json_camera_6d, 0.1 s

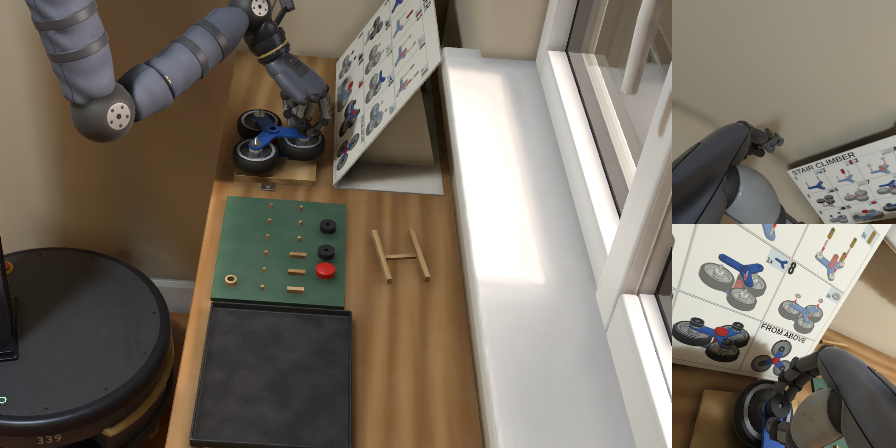R -56 -173 1768, -8 78 63, 90 32 -29, 24, tips 14 27 124, 23 66 125, 6 65 125, -10 42 56, -22 41 51. L 62 -645 1608, -8 78 63, -97 9 -24, 96, tips 15 12 123, 21 -106 124, 4 -106 125, -13 -107 122, -28 -104 102. Camera 1815, 8 -78 -63
{"right": {"position": [-0.056, -0.173, 1.768], "rotation": [0.427, -0.543, 0.723, 0.901, 0.323, -0.290], "gripper": 0.024, "thumb": [0.014, 0.027, 0.124], "index": [0.023, 0.066, 0.125], "middle": [0.006, 0.065, 0.125], "ring": [-0.010, 0.042, 0.056], "little": [-0.022, 0.041, 0.051]}, "left": {"position": [0.062, -0.645, 1.608], "rotation": [0.242, 0.625, -0.742, -0.967, 0.093, -0.237], "gripper": 0.096, "thumb": [0.015, 0.012, 0.123], "index": [0.021, -0.106, 0.124], "middle": [0.004, -0.106, 0.125], "ring": [-0.013, -0.107, 0.122], "little": [-0.028, -0.104, 0.102]}}

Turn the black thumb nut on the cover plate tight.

{"right": {"position": [-0.056, -0.172, 1.768], "rotation": [0.427, -0.542, 0.724, 0.901, 0.324, -0.289], "gripper": 0.035, "thumb": [0.015, 0.021, 0.124], "index": [0.023, 0.071, 0.125], "middle": [0.006, 0.072, 0.125], "ring": [-0.010, 0.041, 0.060], "little": [-0.022, 0.041, 0.054]}, "left": {"position": [0.062, -0.645, 1.608], "rotation": [0.242, 0.625, -0.742, -0.967, 0.093, -0.237], "gripper": 0.096, "thumb": [0.015, 0.012, 0.123], "index": [0.021, -0.106, 0.124], "middle": [0.004, -0.106, 0.125], "ring": [-0.013, -0.107, 0.122], "little": [-0.028, -0.104, 0.102]}}
